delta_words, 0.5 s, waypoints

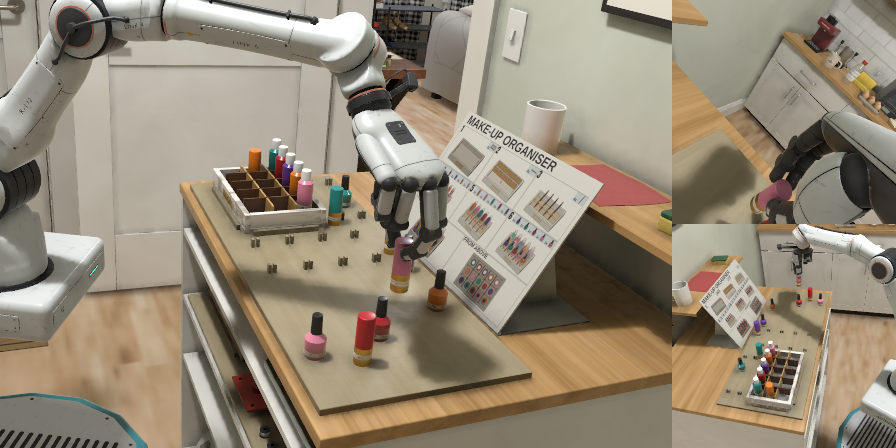R 141 470 1024, 1 100 0, 61 -1 -79, 19, tips 21 46 176, 34 86 178, 8 87 177, -14 58 81, -31 59 73. Camera 668, 3 40 92, 100 -8 0

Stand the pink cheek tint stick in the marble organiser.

R left 51 up 1 away 118 cw 2 tipleft 1 close 14t501511497i499494498m500496499r500502499l501500500
